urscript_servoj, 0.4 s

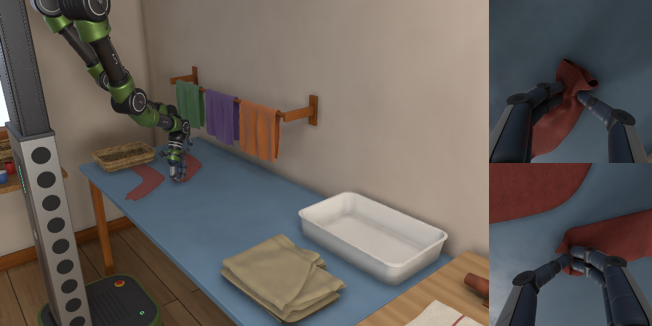R joints -26 16 47 -3 -96 -4, 436 -53 15, 11 6 -99, 85 51 13, 0, tips 0 -7 141, 12 8 144, -12 8 144. L joints -5 24 35 -30 -25 -137, 604 201 18, -2 -1 -100, 97 26 -2, 22, tips 0 19 145, 12 -19 147, -12 -20 146. Torso joints 837. Base. Camera -375 -1677 811, 54 75 -38, 80 -60 -3
servoj([-0.4549, 0.2860, 0.8288, -0.0516, -1.6788, -0.0760]) # right
rq_move(255) # right
set_thumb([0.000, -0.007, 0.141]) # right
set_index([0.012, 0.008, 0.144]) # right
set_middle([-0.012, 0.008, 0.144]) # right
servoj([-0.0794, 0.4181, 0.6092, -0.5245, -0.4278, -2.3899]) # left
rq_move(211) # left
set_thumb([0.000, 0.019, 0.145]) # left
set_index([0.012, -0.019, 0.147]) # left
set_middle([-0.012, -0.020, 0.146]) # left
set_torso([0.837])
set_base([0.000, 0.000, 0.0000])

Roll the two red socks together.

servoj([-0.4563, 0.2822, 0.8381, -0.0508, -1.6805, -0.0747]) # right
set_thumb([0.000, 0.011, 0.131]) # right
set_index([0.012, -0.007, 0.137]) # right
set_middle([-0.012, -0.008, 0.136]) # right
servoj([-0.0775, 0.4199, 0.5982, -0.5199, -0.4231, -2.3916]) # left
rq_move(255) # left
set_thumb([0.000, -0.003, 0.136]) # left
set_index([0.012, 0.000, 0.139]) # left
set_middle([-0.012, -0.001, 0.141]) # left
set_base([0.000, 0.000, 0.0001])
